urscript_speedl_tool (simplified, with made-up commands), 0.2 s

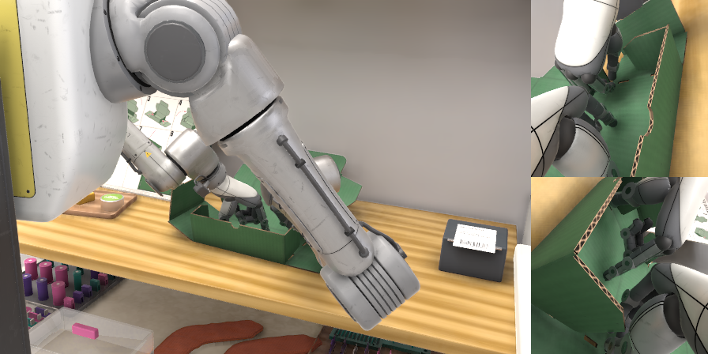R 94 511 1184, 39 79 47, -76 -1 65, 2, tips 16 36 133, 25 54 134, 7 54 134, -12 56 130. L -36 527 1174, -1 99 14, -96 3 -29, 72, tips 9 10 133, 16 -109 135, 7 -47 80, -11 -43 71. Base. Camera 540, 1 31 95, 100 -3 0

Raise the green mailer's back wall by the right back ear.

right: speedl(in_tool([-0.034, -0.019, -0.020, 0.06, 0.46, 0.14]), a=5)
right: rq_move(209)
right: set_thumb([-0.006, -0.029, 0.003])
right: set_index([0.000, 0.054, 0.003])
right: set_middle([0.000, 0.056, 0.003])
right: set_ring([0.000, 0.046, 0.003])
left: speedl(in_tool([0.000, 0.000, 0.000, 0.00, 0.00, 0.00]), a=5)
left: rq_move(115)
left: set_thumb([0.000, 0.000, 0.000])
left: set_index([0.000, 0.000, 0.000])
left: set_middle([0.000, 0.000, 0.000])
left: set_ring([0.000, 0.000, 0.000])
set_base([0.000, 0.000, 0.00])
